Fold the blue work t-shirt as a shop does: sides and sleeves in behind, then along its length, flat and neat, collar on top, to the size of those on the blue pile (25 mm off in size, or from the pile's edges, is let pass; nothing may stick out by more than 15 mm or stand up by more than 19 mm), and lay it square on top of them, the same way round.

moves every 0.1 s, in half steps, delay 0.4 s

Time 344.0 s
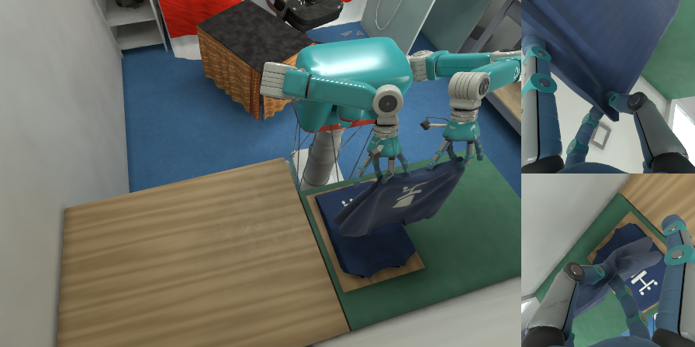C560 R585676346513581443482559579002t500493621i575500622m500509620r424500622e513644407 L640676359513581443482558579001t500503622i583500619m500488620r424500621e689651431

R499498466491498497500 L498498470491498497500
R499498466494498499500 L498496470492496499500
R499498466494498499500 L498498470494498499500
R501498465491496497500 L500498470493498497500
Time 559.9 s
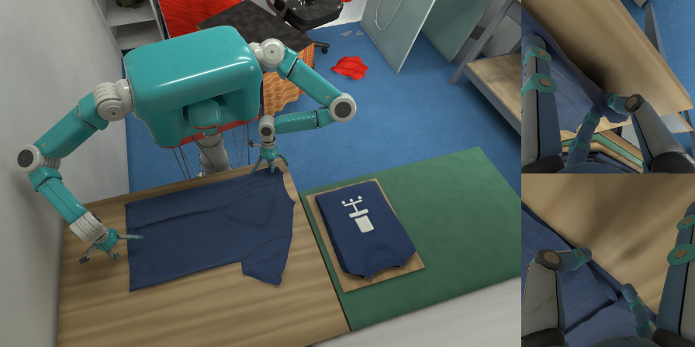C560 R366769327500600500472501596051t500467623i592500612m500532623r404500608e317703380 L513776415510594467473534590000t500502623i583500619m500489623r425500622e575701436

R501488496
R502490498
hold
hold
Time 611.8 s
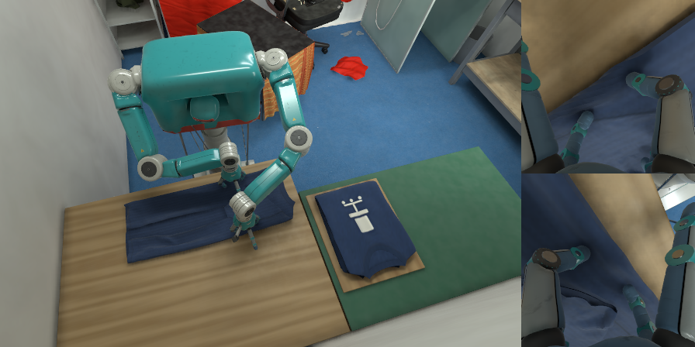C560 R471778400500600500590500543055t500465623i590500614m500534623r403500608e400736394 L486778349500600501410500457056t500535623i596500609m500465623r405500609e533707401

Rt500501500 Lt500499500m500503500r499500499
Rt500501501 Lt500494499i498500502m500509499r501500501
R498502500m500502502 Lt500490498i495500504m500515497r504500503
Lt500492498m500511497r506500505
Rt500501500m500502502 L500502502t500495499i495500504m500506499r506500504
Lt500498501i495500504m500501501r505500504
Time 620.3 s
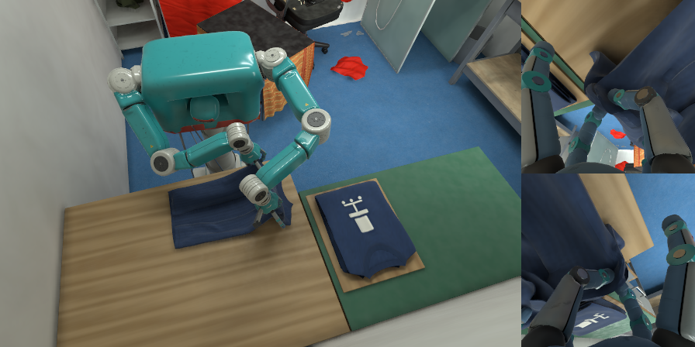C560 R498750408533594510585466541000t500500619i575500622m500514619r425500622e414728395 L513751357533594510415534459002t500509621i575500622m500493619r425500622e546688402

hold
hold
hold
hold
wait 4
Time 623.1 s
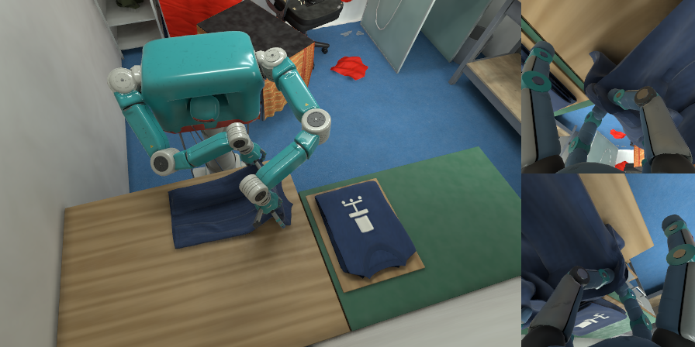C560 R498750408533594510585466541000t500500619i575500622m500514619r425500622e414728395 L513751357533594510415534459002t500509621i575500622m500493619r425500622e546688402

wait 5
R498498502 L498498500
R494500501 L496500501500500498500
R490502500 L492502499
R488504500502500498500 L488502498500500498500
R484508498 L483504496500500498500
R480510499502500498500 L481508495499500496500
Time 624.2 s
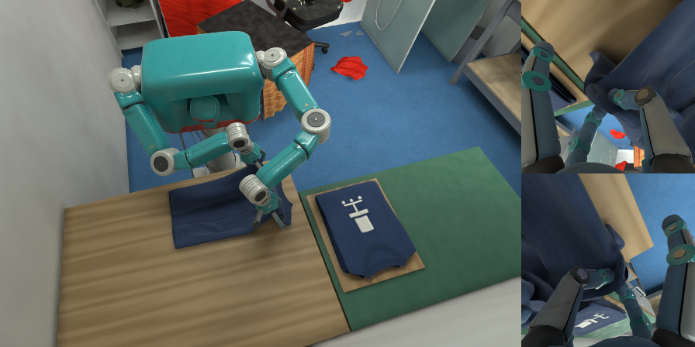C560 R498750408533594510585466541000t500500619i575500622m500514619r425500622e414729395 L513751357533594510415534459002t500509621i575500622m500493619r425500622e546688402

R477512497501500496500 L477510493499500496500
R475512496 L474512492501500496500
R473514496501500496500 L473514492501500496500
R473516496 L473514492499500496500
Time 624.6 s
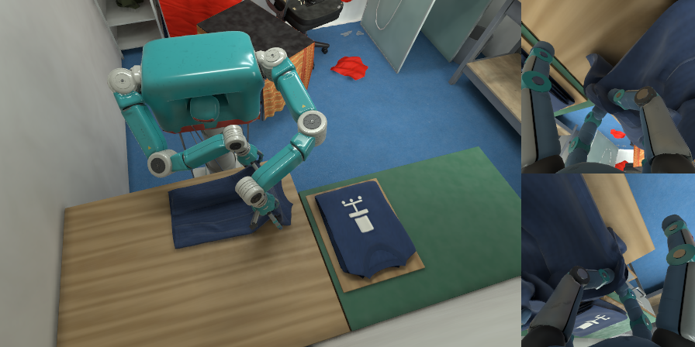C560 R495752407534593510584465541000t500500619i575500622m500514619r425500622e411731395 L510752356534593510416535459002t500509621i575500622m500493619r425500622e543689401

R475516496502500498500 L475514494499500496500
R475514496501498496500 L475514494499500496500
R475514496 L475514494499500496500
R475516496 L474514492
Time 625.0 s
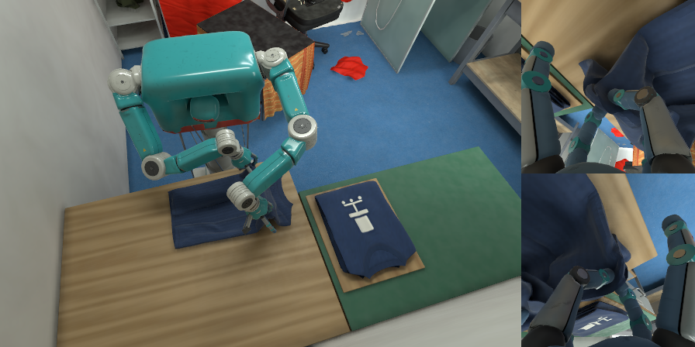C560 R489756406537592511583462540000t500500619i575500622m500514619r425500622e404735395 L504756354537592511417538459002t500509621i575500622m500493619r425500622e535691399

R475516496500500498500 L475514494500500498500
R475518496502500498500 L475516494
R475518496 L475516494500500498500
R475516496 L475516494
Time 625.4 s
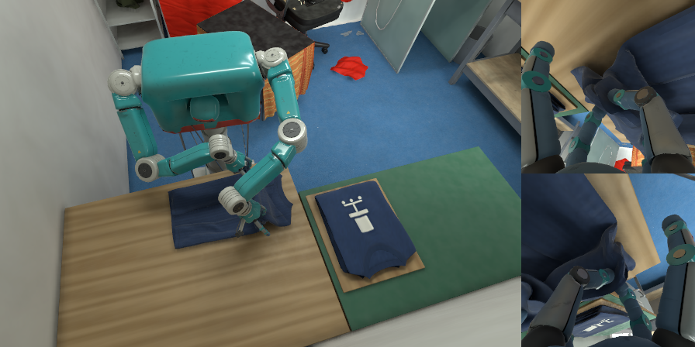C560 R483760404539591512582460541000t500500619i575500622m500514619r425500622e396739395 L498760352540591511418541459002t500509621i575500622m500493619r425500622e525694397

R477516495500500498500 L475518494500502498500
R477518495 L477518493
R479516497 L479516495500500498500
R482514499502500498500 L481512497
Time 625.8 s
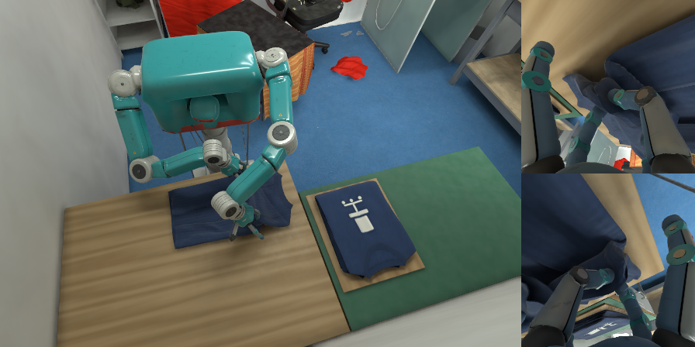C560 R479764403540591512582459540000t500500619i575500622m500514619r425500622e391741396 L493764350541591512419542459002t500509621i575500622m500493619r425500622e519697397

R486512498 L485510496
R490508498 L488506498500500498500
R492504499 L492504499
R494502501
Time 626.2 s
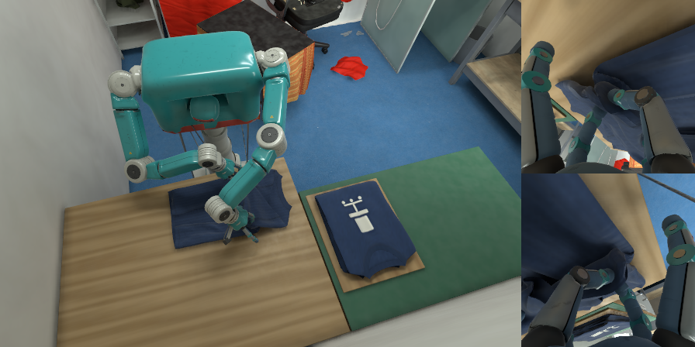C560 R474768401541590512581458540000t500500619i575500622m500514619r425500622e385743397 L489768349542590512419543460002t500509621i575500622m500493619r425500622e510700398

L498498500
hold
hold
hold
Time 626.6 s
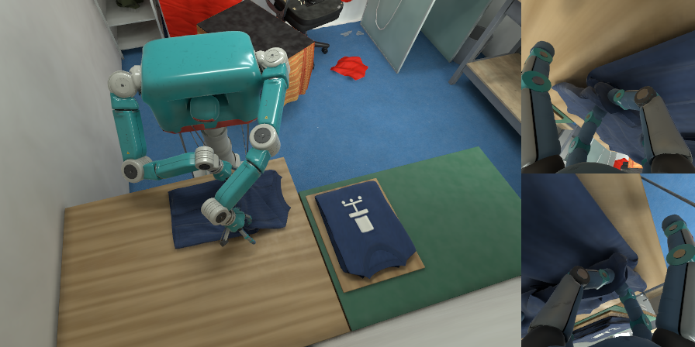C560 R472770401542590513581457540000t500500619i575500622m500514619r425500622e381745398 L486770348543590512419544460002t500509621i575500622m500493619r425500622e504702399

R500496500t500522480 Lt500474479m500532470
Rt500512489i506500498m500475483r495500498 L498498500500500502500t500483487i506500497m500522481r495500497
R498498500498500502500t500491500i513500493m500495497r486500492 Lt500502498i512500494m500500498r488500494
R496498501t500475504i516500491m500511503r484500491 L496498503499500504500t500516502i517500489m500482504r485500491
R496496501499500504500t500473504i513500491m500515504r486500491 L494496501499500504500t500518503i513500491m500478505r487500491
R496496501499500504500t500478503i510500492m500517505r490500492 L496496501499500504500t500518503i511500492m500477505
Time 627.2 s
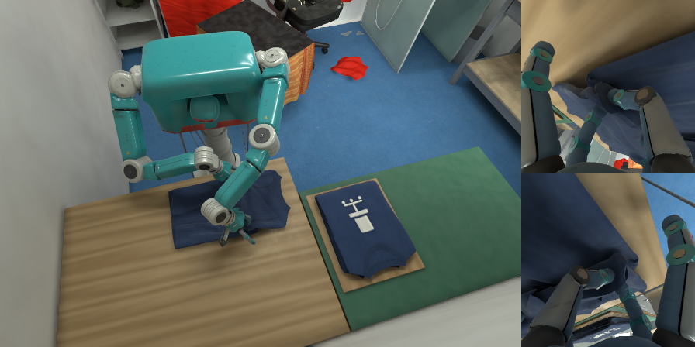C560 R472770400542590513581457540000t500500619i575500622m500514619r425500622e381745398 L486770348543590512419543460002t500509621i575500622m500493619r425500622e504702399

R496498501499500504500t500492501m500508502 L496496501499500504500t500507501i506500496m500489502r495500496
R496498499t500499500 L498498500499500504500t500501500i504500497m500497500r495500496
R498496498498500502500t500502500r497500497 L496498501501500504500t500498500
R496496501498500502500m500499500 L494496503501500504500
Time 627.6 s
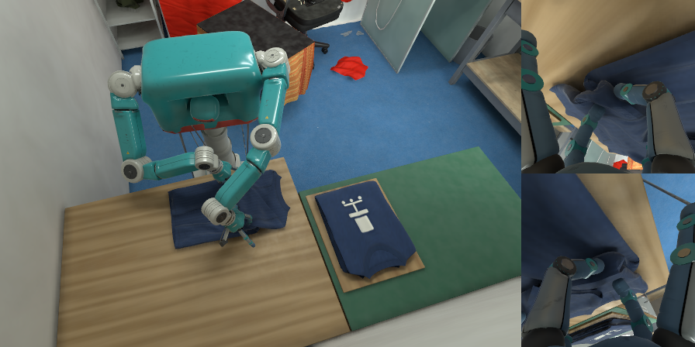C560 R471770400540591512582459540027t500480622i590500614m500520621r409500613e381744397 L486770348540591511418541459026t500522622i590500613m500482622r411500615e505702398

R498498502498500502500 L496496503m500501500r497500497
R498498500498500502500 L498498502498500502500r497500497
R500494500 L498496500
R500492502498500502500 Lr494500495
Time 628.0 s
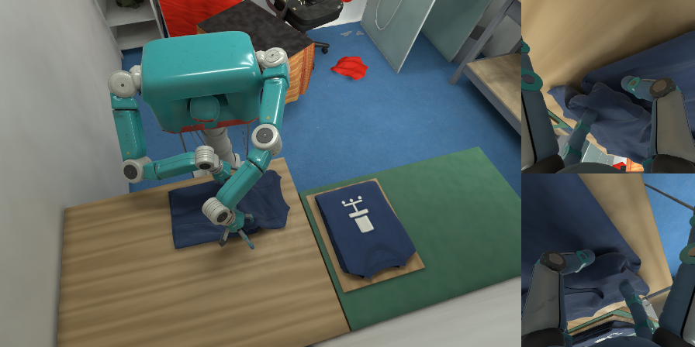C560 R470770400537592511583462541042t500472623i596500609m500528623r406500611e382744396 L484770348537592511417538459042t500528623i596500608m500472623r408500612e506702398

R500488502499500504500 L500492502500500502500
R498486502499498506500 L500490502
R498482502497498507500 L500488502499500504500r498500498
R498478502495498509500 L498488502497500505500
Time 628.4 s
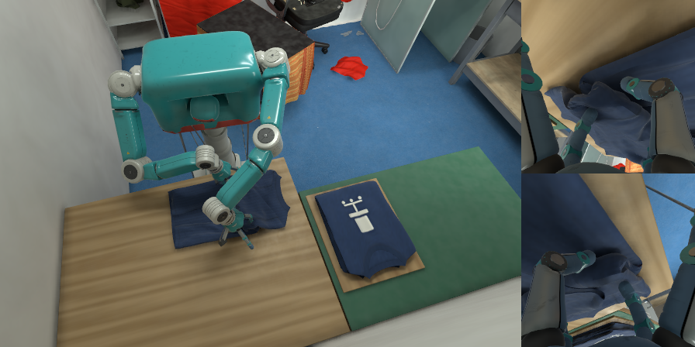C560 R470770400536593510583463541041t500472623i596500608m500527623r406500611e382743396 L484770348536593510416537459041t500528623i597500608m500473623r408500613e507701398

R500474502496498511500 L500486502497500505500
R498474502496498511500 L500482500499500506500
R496476501498498510500 L498482500499500508500r498500498
R496476501498498510500 L500480500497500509500
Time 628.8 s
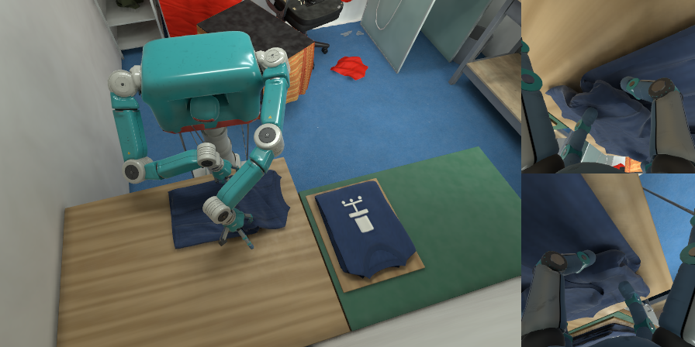C560 R470768400532594509584467542041t500473623i596500608m500527623r406500611e384741394 L484769348534594510416535459041t500528623i597500608m500473623r404500608e509700398

R498478500496496511500 L500480502497500509500
R498480500496496511500 L502480502497500509500
R494484501495490509500 L500482500497500509500
R492484499495482507500 L500482500497500509500
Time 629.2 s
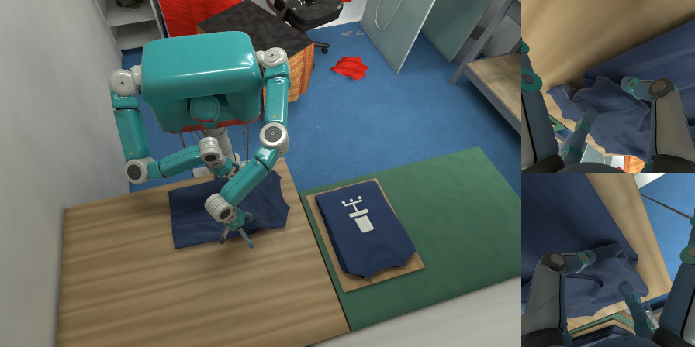C560 R469763400524597507586475545041t500473623i596500608m500527623r406500611e389737392 L484766347529595509414530459041t500528623i597500608m500473623r405500610e513699397

R488484498495476507500e501472480 L500482500499500508500
R485484496495474509500e496458470 L502482500499500508500
R481484495495472509500e489450467 L504482499498500510500
R477484493497472507500e485450470 L504482499498502510500
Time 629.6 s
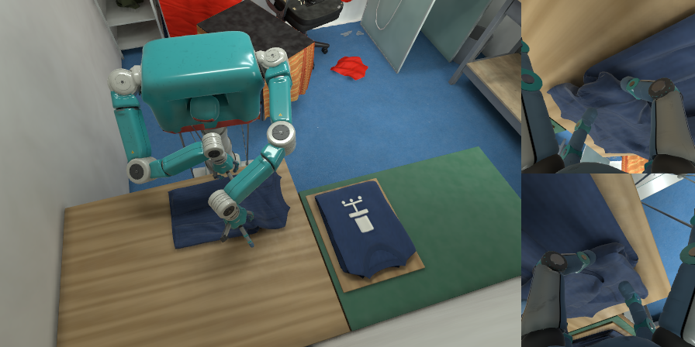C560 R468759400517598505585483549041t500473623i596500608m500527623r406500611e392733389 L484762347523597506412524458041t500528623i597500608m500473623r405500610e518696397

R477486493497472507500e484450472 L508484499497502509500
R474488492495472507500e484448474 L512484498497504507500
R476488491495472507500e484448476 L518484495499504508500
R477490493497472507500e489452481 L519484495499504508500
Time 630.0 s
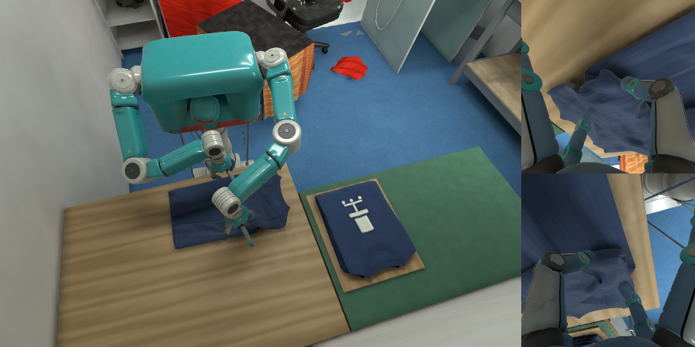C560 R465756399510599504575490566041t500473623i596500608m500527623r406500611e392725384 L484759346516599505411517458041t500528623i597500608m500473623r405500610e523695397

R479492493497472509500e490466487 L521484495497502509500
R481494493497472507500e493480493 L523486494497502509500
R485496494499470504500 L525488494497504509500
R485496496498466502500 L523490494499504508500
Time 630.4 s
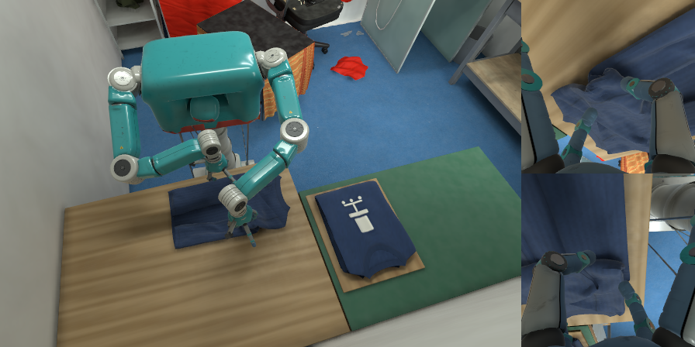C560 R460754397505600502559496581041t500473623i596500608m500527623r406500611e388713378 L486756345510599503409510460041t500528623i597500608m500473623r405500610e529694398

R487496496500466500500 L523492494499504506500
R487498496500466500500 L524496496499504504500
R487498496500466500500 L522498497498504502500
R489498496500466500500 L522498497500504502500
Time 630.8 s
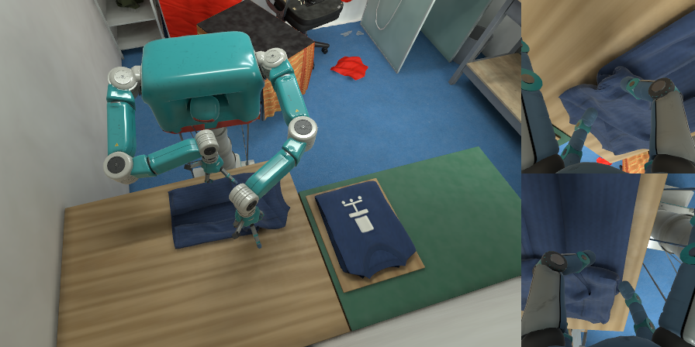C560 R455753395500600500540500592041t500473623i596500608m500527623r406500611e386708376 L492754344504600501408504462041t500528623i597500608m500473623r405500610e535693399

R489498496500466500500 L520496497500504500500
R490498498500466500500 L518496497
R490496498500468500500 L516496500500502500500
R491496497500470500500 L514498500500504500500
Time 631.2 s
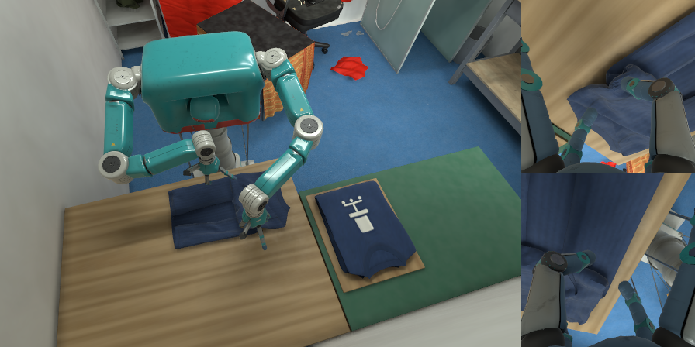C560 R452753393500600500511500599041t500473623i596500608m500527623r406500611e382706375 L497753342500600500406500465041t500528623i597500608m500473623r405500610e540693401

R494498499500474502500 L512498500
R496498501500480502500 L510498500
R496498501500488500500 L506496501
R498498500500494500500
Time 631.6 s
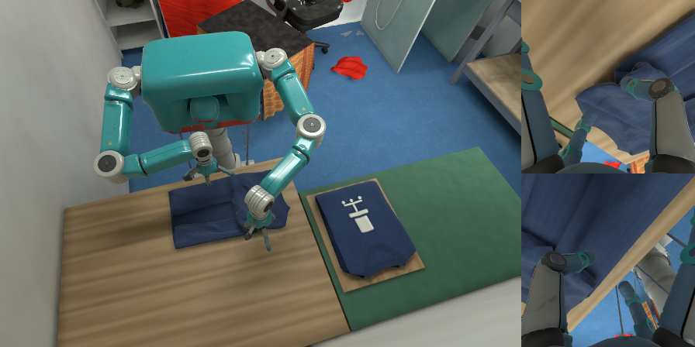C560 R450753392500600499489501599041t500473623i596500608m500527623r406500611e380705374 L501753342500600500406500467041t500528623i597500608m500473623r405500610e542693401

R498498500500496500500
hold
hold
B500500501
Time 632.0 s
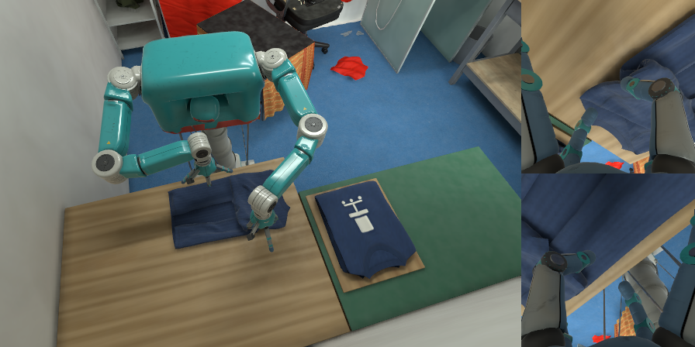C560 R449753392500600500473500596041t500473623i596500608m500527623r406500611e379704374 L503753341500600500405500468041t500528623i597500608m500473623r405500610e543693401

R500496502 B500500509
B500500525
L503498504 B500500542
L505498503 B500502554
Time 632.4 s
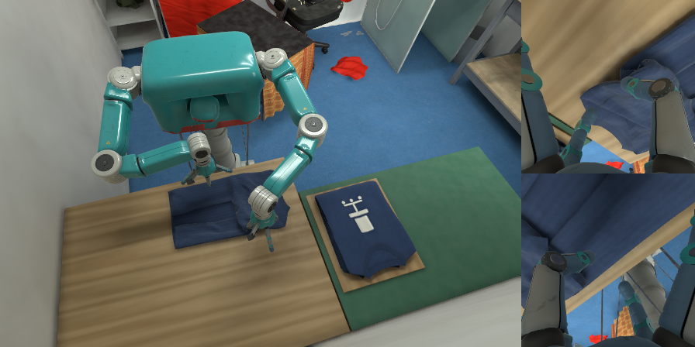C560 R449753392500600500471500596041t500473623i596500608m500527623r406500611e379704374 L503753341500600500405500468041t500528623i597500608m500473623r405500610e543693401

R502498502 B500504561
L502498500 B500506564
B500508560
B500511550
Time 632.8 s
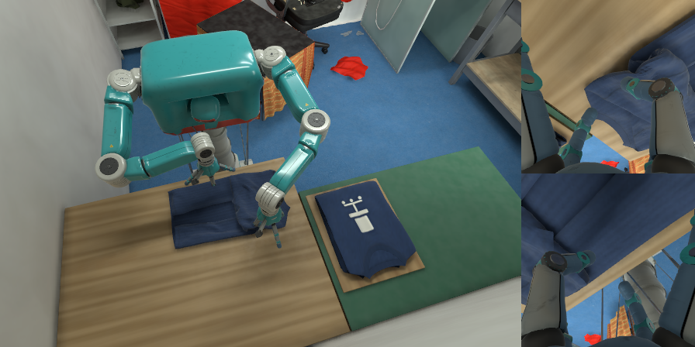C560 R455753393500600500463500593041t500473623i596500608m500527623r406500611e389704367 L514753347500600500408500460041t500528623i597500608m500473623r405500610e549693413

B500513537
L498498498 B500515522
hold
R496496503 L494496501
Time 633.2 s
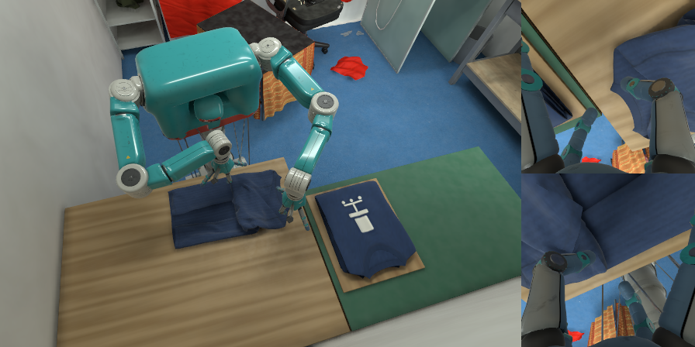C560 R467753395500600500448500585041t500473623i596500608m500527623r406500611e404704360 L533753360500600500416500445041t500528623i597500608m500473623r405500610e556693428

hold
hold
hold
R498498502
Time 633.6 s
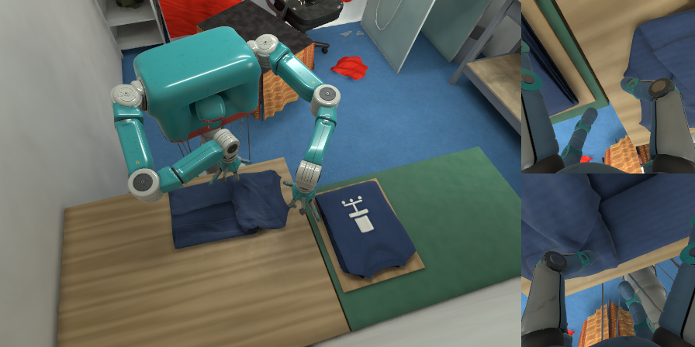C560 R472753396500600500442500582041t500473623i596500608m500527623r406500611e411704357 L539753365500600500420500440041t500528623i597500608m500473623r405500610e557693435

hold
L500496502
hold
hold
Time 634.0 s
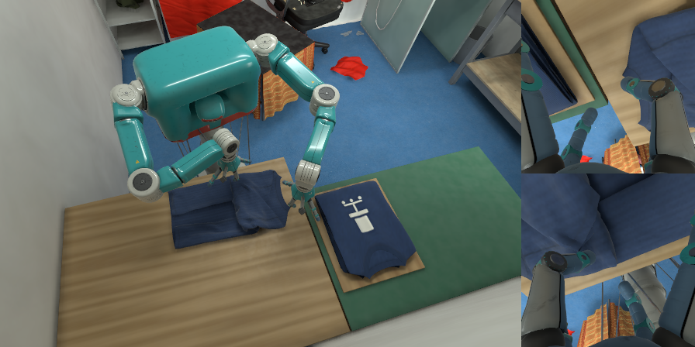C560 R472753396500600500442500581041t500473623i596500608m500527623r406500611e411703357 L539753366500600500421500439041t500528623i597500608m500473623r405500610e557693436

R503498504500496500500t500498500m500502500 L498498500t500502500m500498500 B500500500
R507498505500492500500 L496498499500502500500
R514496512500486500500 L494496499
R522498509500482500500 L490500487500504500500
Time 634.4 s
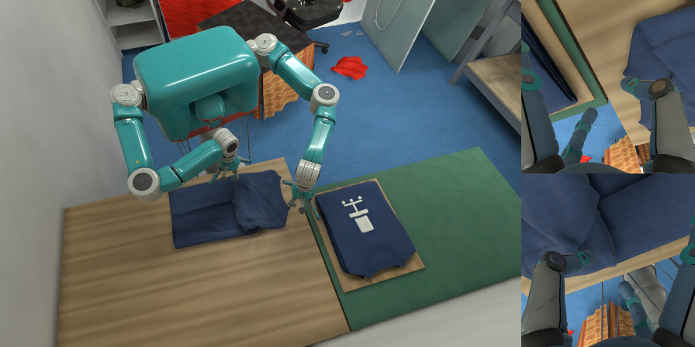C560 R471753397500600500442500581041t500473623i596500608m500527623r406500611e411704357 L539753366500600500421500439041t500528623i597500608m500473623r405500610e557693436

R527500508500476500500 L487504482500506500500
R530500514500472500500 L483500484500508500500
R531500518500470500500 L482500487500508500500
R533502515500470500500 L482502487500508500500
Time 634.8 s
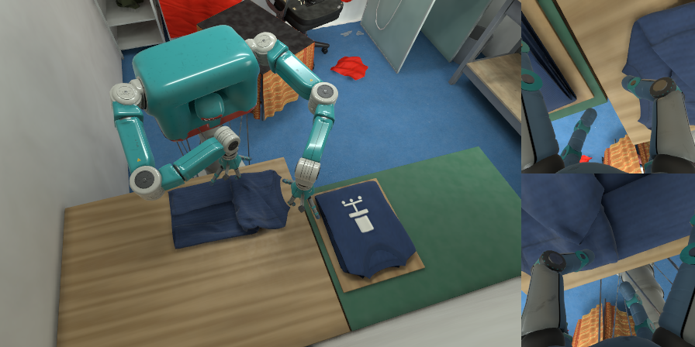C560 R473753399500600500437500577044t500471623i596500608m500528623r406500611e413703358 L538753367500600500421500439044t500529623i597500608m500471623r405500610e556693437

R534504513500470500500 L483506484498508498500
R532504511500470500500 L483506484498508498500
R530502514500470500500 L482506489500510500500
R530504514500470500500 L482506491500510500500
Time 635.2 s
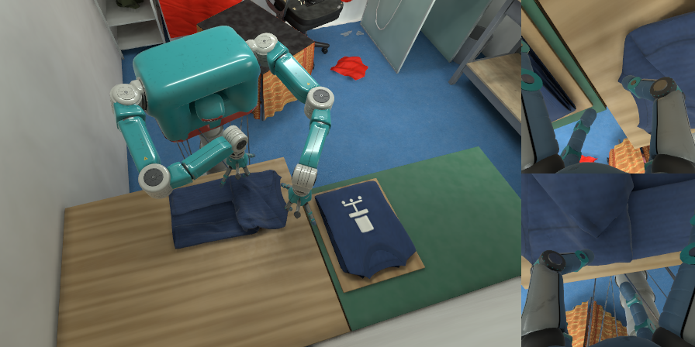C560 R481754401500600500421500561045t500471623i596500608m500529623r406500611e421702361 L535754362500600501417500445045t500529624i597500608m500471623r405500610e550694431

R532504509500470500500 L482508491500508500500
R530504510500470500500 L482508489500508500500
R528506510500470500500 L482506489500508500500
R528506510500470500500 L481508493500510500500
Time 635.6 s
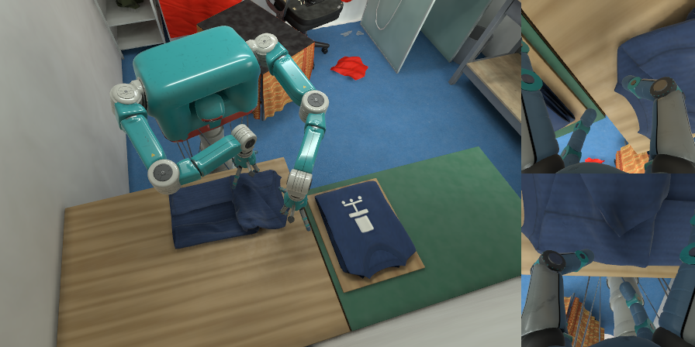C560 R487755403500600500410500544045t500471623i596500608m500529623r406500611e426702364 L531756359500600500413500450045t500529624i597500608m500471623r405500610e546695429

R527506508500470498500 L483508492498510500500
R527508508500470498500 L483510492498508500500
R525512506500470500500 L483510496500508498500
R525512506500470500500 L482512499500510498500
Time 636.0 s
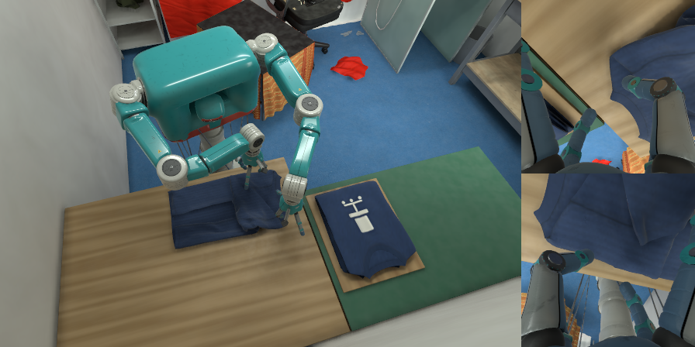C560 R494757405499600500402499522045t500471623i596500608m500529623r406500611e432701368 L528758356500600500410500455045t500529624i597500608m500471623r405500610e541696426

R525514504500470500500 L482512499500510500500
R525516504500470500500 L482512501500508500500
R525516504500472500500 L484512502500508500500
R525516502500472500500 L486510504500508500500
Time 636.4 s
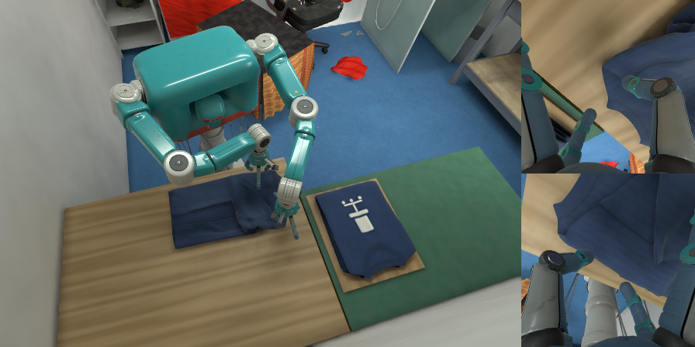C560 R500759406500600500400500499045t500471623i596500608m500529623r406500611e436701372 L524761354500600500408500462045t500529624i597500608m500471623r405500610e538697425

R521514503500474500500 L489508506
R516512502500478500500 L489504506500504500500
R512508502500484500500 L492502503
R508504501500492500500
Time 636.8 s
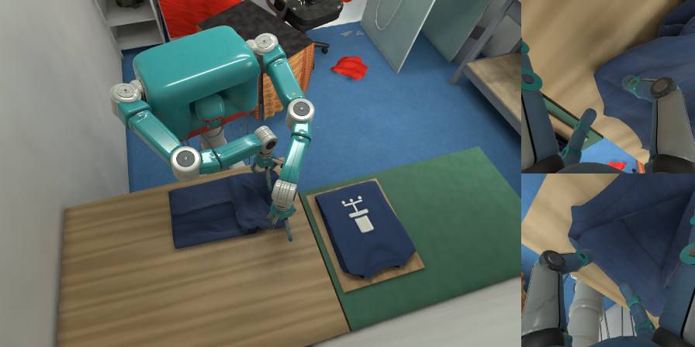C560 R506763407500600500403500476045t500471623i596500608m500529623r406500611e441702376 L520765354500600500405500468045t500529624i597500608m500471623r405500610e535699424

L498498500
hold
hold
hold
